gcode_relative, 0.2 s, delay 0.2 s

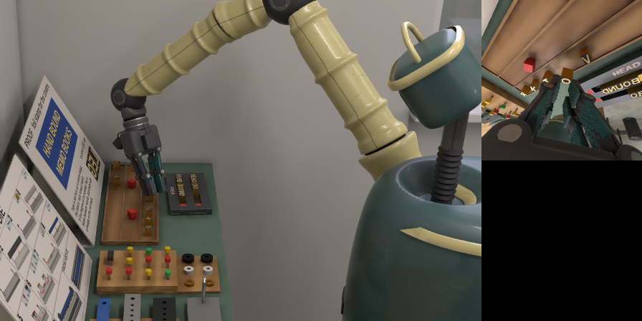R 690 -357 73, -36 29 -89, -63 -78 0, 16. Base. Camera 214 1326 997, 14 -89 -43, -98 -18 5

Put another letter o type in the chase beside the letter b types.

G91 G1 X-34.3 Y-29.2 Z1.5 A2.7 B-2.7 C-11.2 S0.2
M100 (base) -0.1 0.0 -0.1
